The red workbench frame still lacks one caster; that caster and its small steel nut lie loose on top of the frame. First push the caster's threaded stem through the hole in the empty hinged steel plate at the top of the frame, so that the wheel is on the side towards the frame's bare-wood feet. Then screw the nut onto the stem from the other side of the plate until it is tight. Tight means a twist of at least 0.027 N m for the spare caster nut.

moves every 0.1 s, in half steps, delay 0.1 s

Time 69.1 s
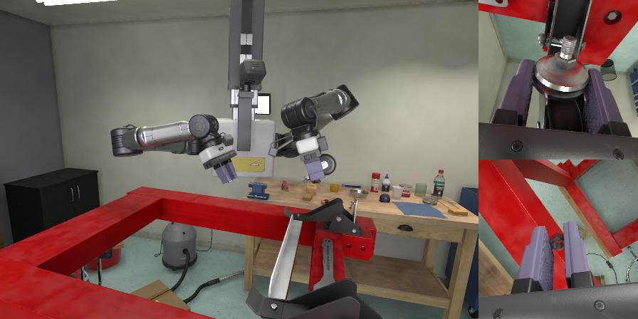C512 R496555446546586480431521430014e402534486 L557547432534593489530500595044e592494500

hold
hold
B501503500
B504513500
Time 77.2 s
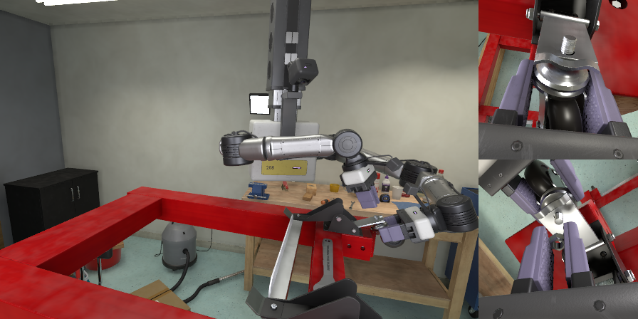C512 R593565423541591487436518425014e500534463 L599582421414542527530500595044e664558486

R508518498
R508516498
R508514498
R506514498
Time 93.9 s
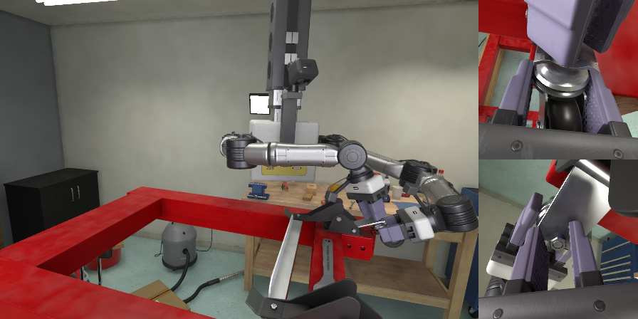C512 R596572422540591487458531586023e504537463 L599581421414542527530500595044e664558486

R498500499456402514500
R499500498457402516500
R500500500457402516500
R500500500458400513500
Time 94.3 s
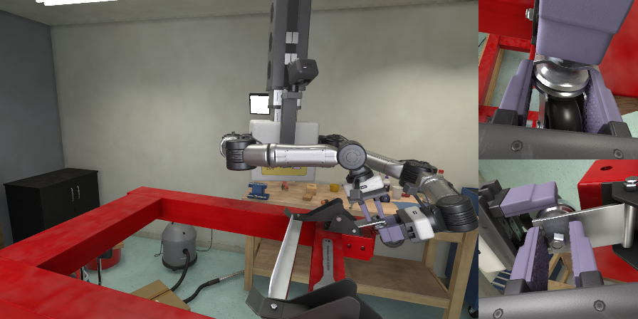C512 R596572422540591487412542523023e503538463 L599581421414542527530500595044e664558486

R500500500458400513500
R500500500456402514500
R500500500458408513500
R500500500473442509500
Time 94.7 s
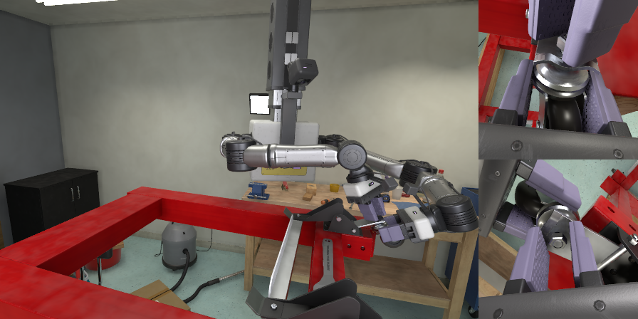C512 R596572422541591488420528447023e504539463 L599581421414542527530500595044e664558486

R500500500
R500500500498496501500
hold
hold
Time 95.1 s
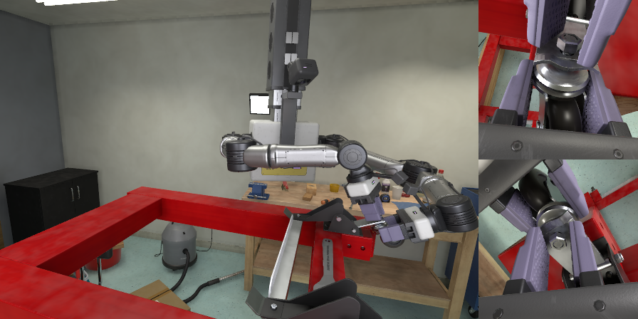C512 R596572422540591487436518425023e504539463 L599581421414542527530500595044e664558486

R500500500500502500477
hold
hold
hold
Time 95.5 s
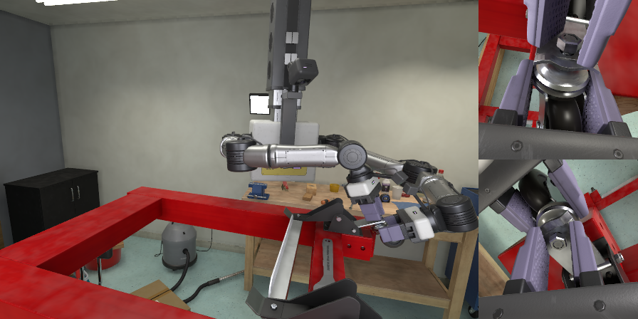C512 R596572422540591487436518425023e504539463 L599581421414542527530500595044e664558486

hold
hold
R498500501504506499500
R500500500519540495500
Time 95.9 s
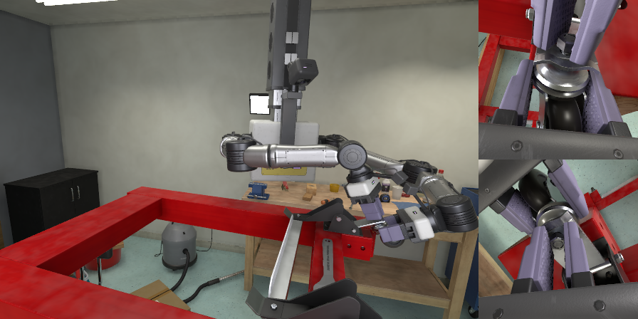C512 R596572422540591487436518426014e504539463 L599581421414542527530500595044e664558486

R500500500534576489500
R500500500542594487500
R498500501544598486500
R498500501544600486500
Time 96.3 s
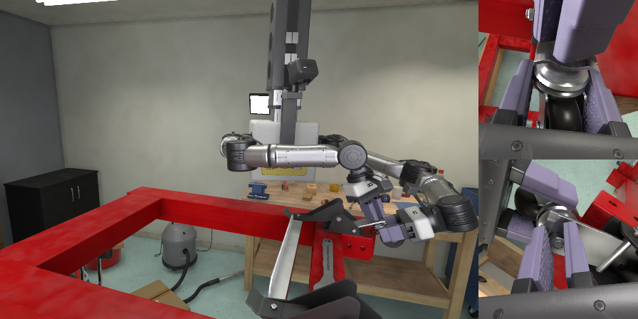C512 R596572422540591487410537477014e504539463 L599581421414542527530500595044e664558486

R500500500544600486500e500492500
R500500500544598486500
R498500501544598486500
R500502500544598486500
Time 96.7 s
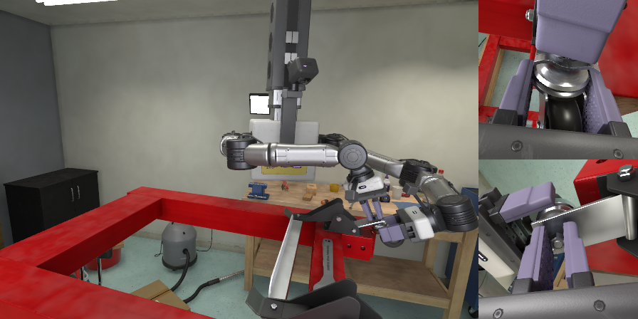C512 R596572422540591487426540554014e504537463 L599581421414542527530500595044e664558486

R498502501544598486500
R498500501544600486500
R498500501544600486500
R498500501542598487500
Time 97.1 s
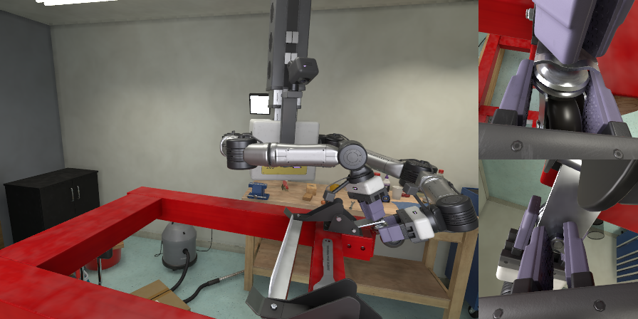C512 R596572422540591488488519597014e504537463 L599581421414542527530500595044e664558486

R498502501542598487500e497486503
R498502501544598486500
R498500501544600486500
R498498501544600486500
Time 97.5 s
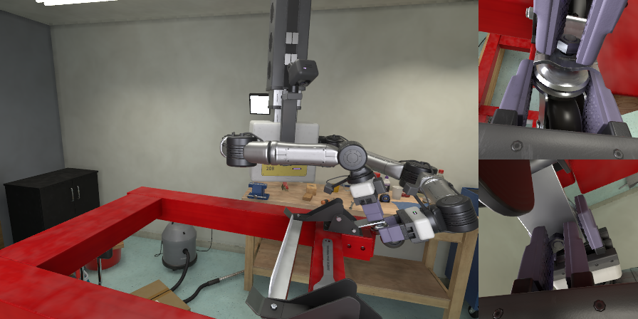C512 R596572422541590487556486581014e504535463 L599582421414542527530500595044e664559486

R498500501544598486500
R498502501544598486500
R498502501544598488500
R498500501544598488500
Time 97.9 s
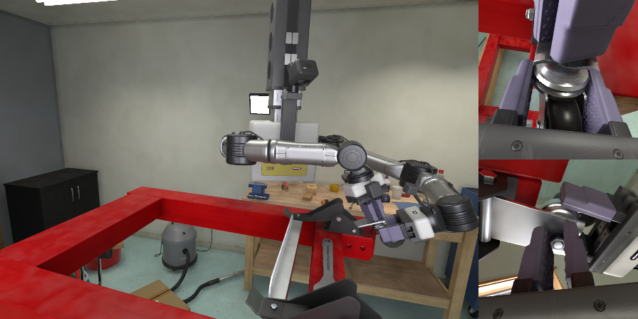C512 R596572422541590487591461516014e503534463 L599581421414542527530500595044e664559486

R498500501544600486500
R498500501544600486500
R498500501544598486500
R498500501544598486500
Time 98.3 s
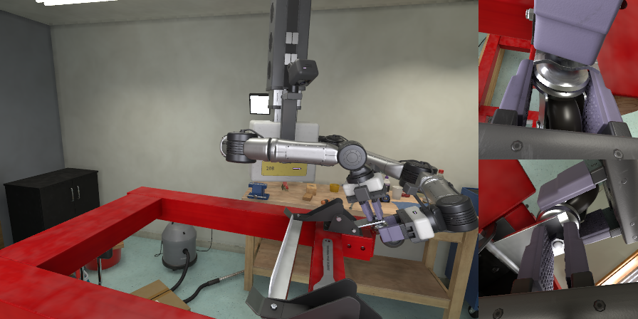C512 R596572422541590487569460440014e504533463 L599581421414542527530500595044e664559486

R500500500542592487500
R500500500527558493500
R498500501510522497500
hold
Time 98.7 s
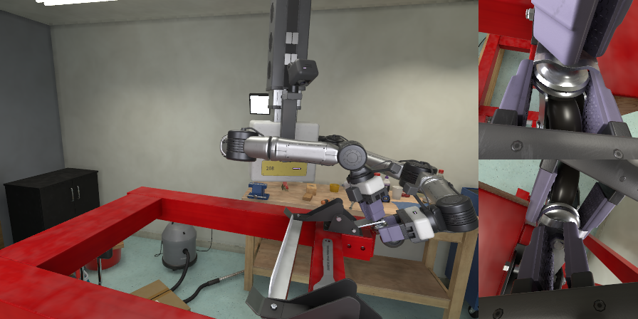C512 R596572422540591487525476406014e504531463 L599581421413542527530500595044e664559486

hold
R500500500500498500510
R500500500500498500509
hold
hold
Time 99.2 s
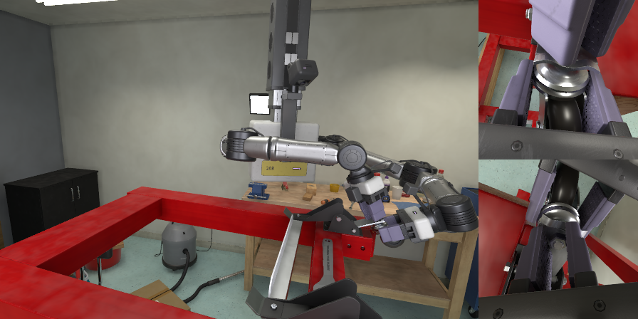C512 R596572422541590487525476406022e504531463 L599581421414542527530500595044e664559486

R498500501499494502500
R498500501483462507500
R500500500468428511500
R500500500460410513500
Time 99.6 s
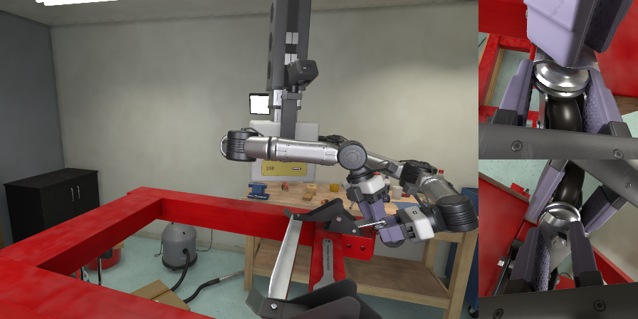C512 R596572422540591487543469415023e504531463 L599581421414542527530500595044e664559486

R500500500458406513500
R500498500458406513500
R500498500460408513500
R500500500460408513500
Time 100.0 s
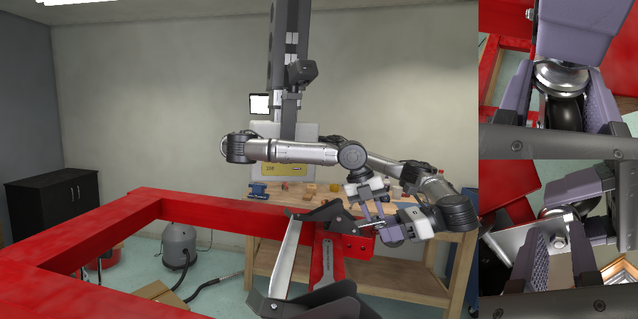C512 R596572422540591487587458474023e504533463 L599581421414542527530500595044e664559486

R500500500458406513500
R498500501458406513500
R498500501458406513500
R499500498460408513500
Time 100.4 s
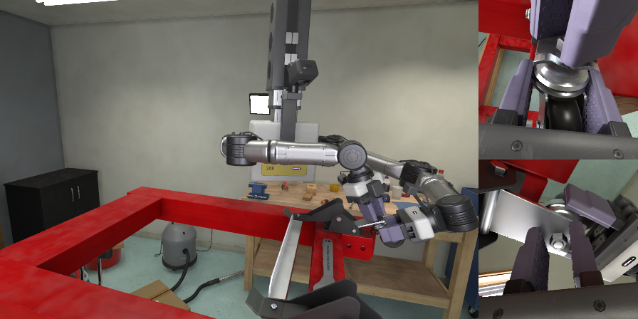C512 R596572422540591487583470547023e504535463 L599581421414542527530500595044e664559486

R499500498460408513500
R500500500458406513500
R500500500458406513500
R500500500458406513500
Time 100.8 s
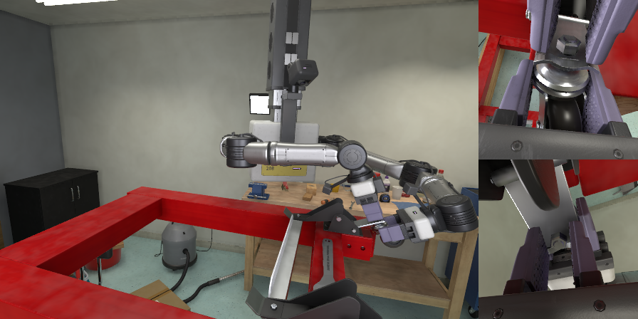C512 R596572422540591487533499594023e504536463 L599581421414542527530500595044e664559486

R500500500460408513500
R500500500460408513500
R500500500458406513500
R500500500458406513500
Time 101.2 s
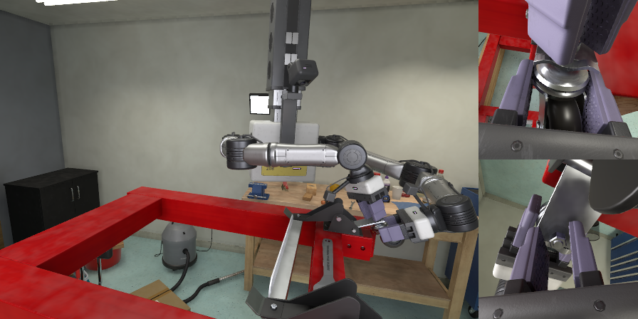C512 R596572422540591487466528590023e504537463 L599581421414542527530500595044e664559486

R498500501458408513500
R500500500458408513500
R500500500462412512500
R499500498477444508500
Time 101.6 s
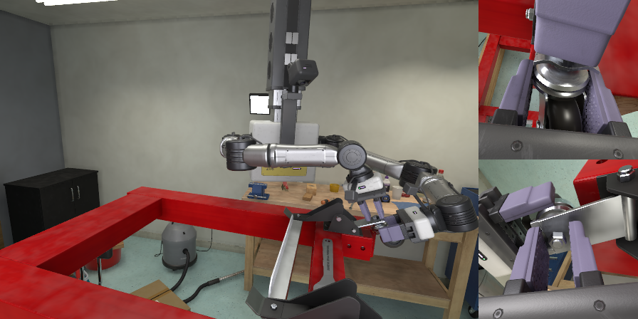C512 R596572422541590487417542536023e503538463 L599581421414542527530500595044e664559486

hold
R500500500498498501500
hold
hold
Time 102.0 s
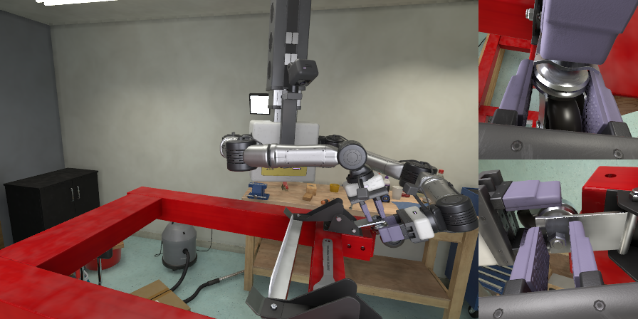C512 R596572422540591487411542519023e504538463 L599581421414542527530500595044e664559486

R500500500500500500477
hold
hold
hold
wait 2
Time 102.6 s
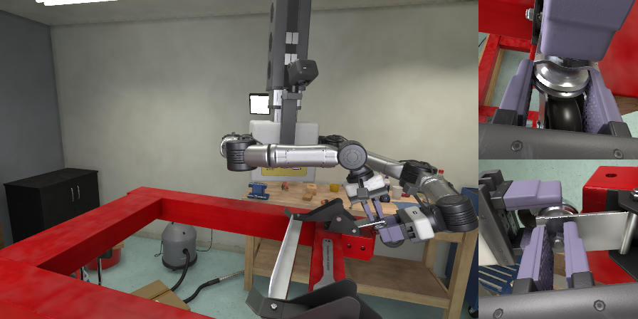C512 R596572422541591487411542519014e504538463 L599581421414542527530500595044e664559486

R498500501504506499500
R498500501519540495500
R498500501535578491500
R498500501542596487500e498486501
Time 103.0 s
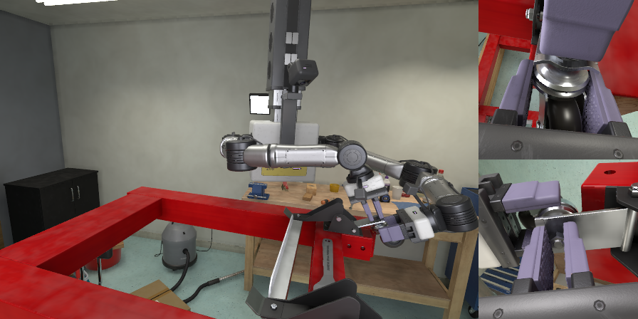C512 R596572422541591487415542532014e504538463 L599581421414542527530500595044e664559486

R498500501544598486500
R498500501544598486500
R498502501544600486500
R498500501544600486500
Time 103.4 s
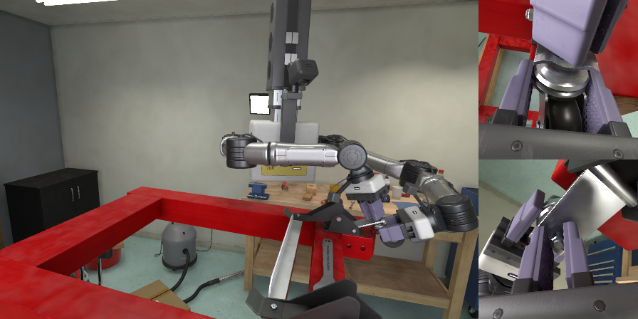C512 R596572422541591487464529589014e504536463 L599581421414542527530500595044e664558486

R498500501544598486500
R498500501544598486500
R498500501544600486500
R498500501544600486500
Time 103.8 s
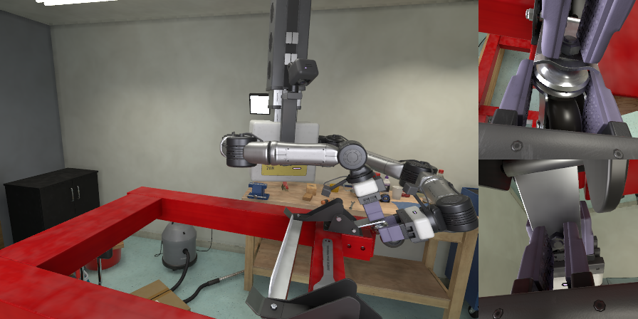C512 R596572422541591487536497593014e504536463 L599581421414542527530500595044e664558486

R498500501544598486500
R498500501544598486500
R498500501544600486500
R498500501544600486500
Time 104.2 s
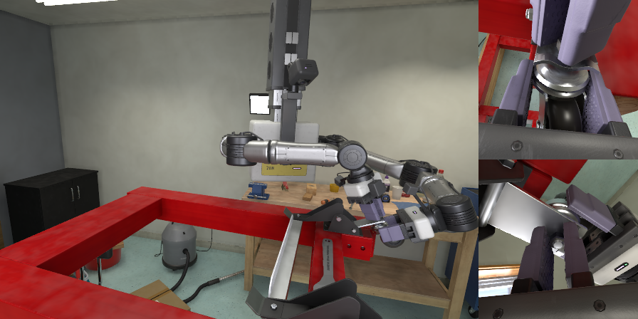C512 R596572422540591487586468540014e504535463 L599581421414542527530500595044e664558486

R498500501544598486500
R498500501544598486500
R498500501542592487500
R498500501527560493500
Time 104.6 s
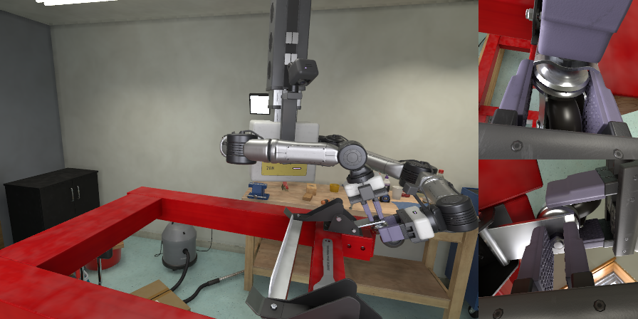C512 R596572422540591487583458463014e504533463 L599581421414542528531500595044e664558486

R498500501512526497500
hold
hold
R498500501500500500515
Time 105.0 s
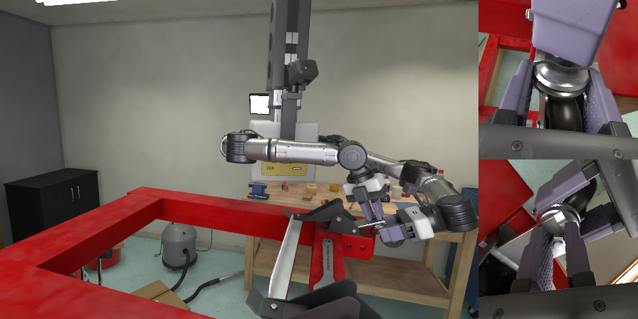C512 R596572422540591487568461438015e504533463 L599581421414542527530500595044e664558486

hold
hold
hold
hold
hold
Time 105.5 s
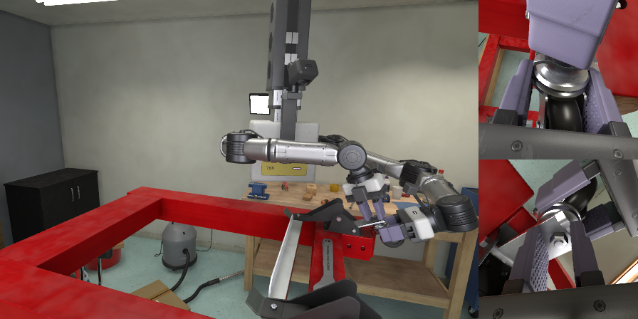C512 R596572422540591487568461438029e503533463 L599581421414542527530500595044e664558486

R500498500
R492480502
R481460505
R462440512499502502500
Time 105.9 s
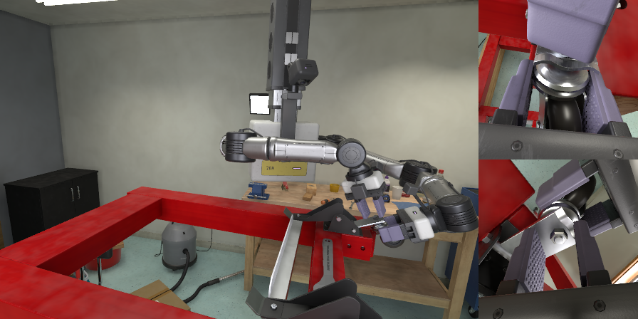C512 R595569423540591487568461438030e503532463 L599581421414542527530500595044e664558486

R444430521497502505500 L498498501499500498500
R420434532494502510500 L498494501497500490500
R403446540493504514500 L498488501495500481500e502484499
R394456545492506517500 L498482501493500473500e502476499
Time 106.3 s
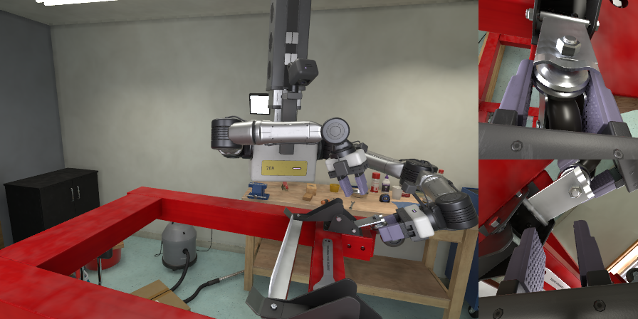C512 R581555428536592483569462438030e491523465 L599581421416547527530500595044e664557486

R391460548490506517500 L498480501490500470500e501468498
R389460548490506517500 L496478501489500468500e501456498
R393462547492504517500 L494478502489500468500e496454493
R400466543492504517500 L492476502489500466500e492450492
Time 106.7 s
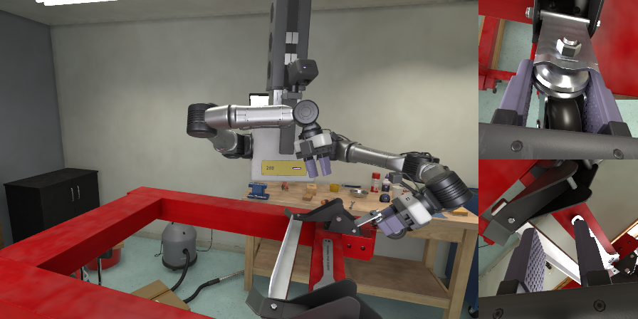C512 R558547438524594475570466437030e471513471 L599577421430567522530500595044e665550486

R409468539492504517500 L490474503488500462500e490448494
R424472533495504514500 L488474503487500460500e483446490
R437476527497504511500 L486476504487500460500e478448489
R449484520496504509500 L485476504487500460500e475446490
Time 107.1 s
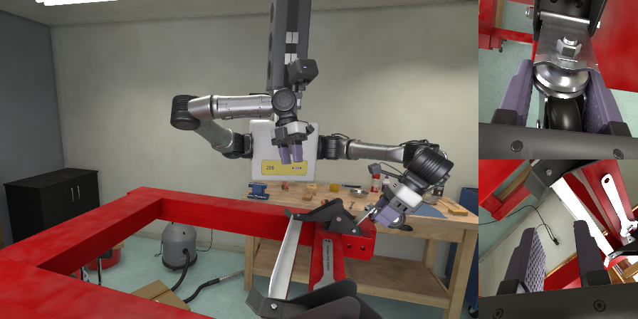C512 R540540446514594470571469437030e456507479 L597572422453587515530500595044e663539485

R462488514498502507500 L481476505487500460500e470448489
R479494508 L481478505487500460500e466448490
L479480506487502460500e460450488
L479484506487502460500e458456489
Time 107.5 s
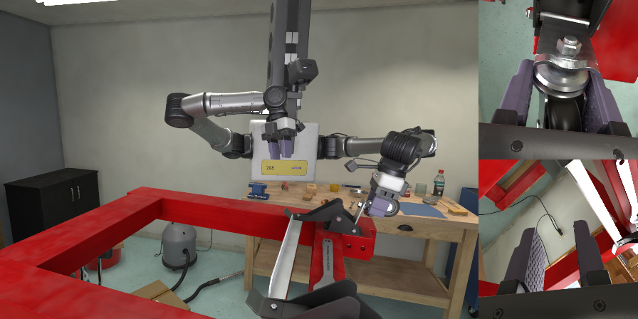C512 R533538448510594468572471437030e450505483 L594568423482598506530500595044e657528482

R500500500498500501500 L477484506488502462500e456460489
L479488506488500464500e454460492
R500500500500500500500 L479490506489500466500e451454495
L479492506489500468500e451460495
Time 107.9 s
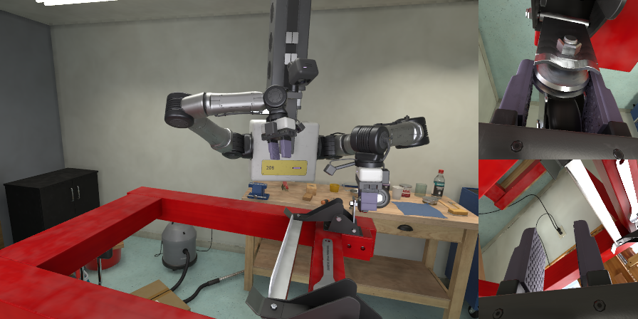C512 R533538449509594467572471437030e450505483 L590565424511599497530500595044e647519480

L481494505490502470500e453470494
L483494505491502473500
L485496504492500477500
L490498503496500486500
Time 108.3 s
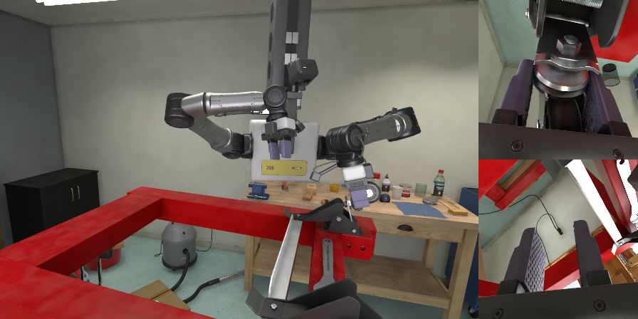C512 R533538449509594468572471437030e450505483 L586564426532594490530500595044e637512479

hold
hold
hold
L498500501500500500516
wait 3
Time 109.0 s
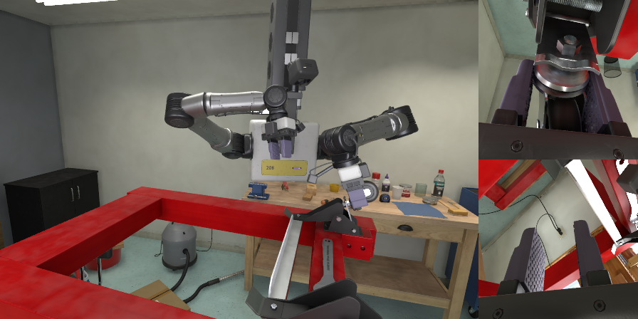C512 R533538448509594467572471437030e450505483 L586563426536592489530500595044e634511479

hold
hold
L496490501
L488474503
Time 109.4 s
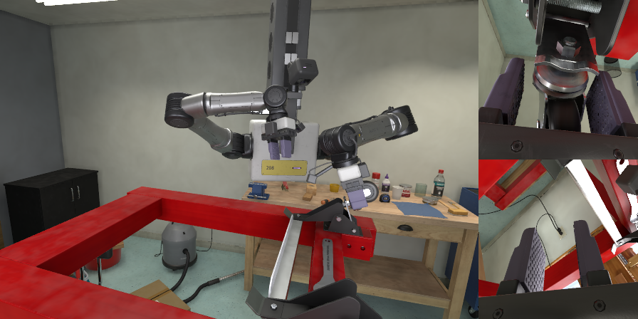C512 R533538449509594468572471437030e450505483 L585563426536592489530500595060e634511479

L481450505
L473430509
L474420511498502501500e479456516
L485418512492500502500e492452523
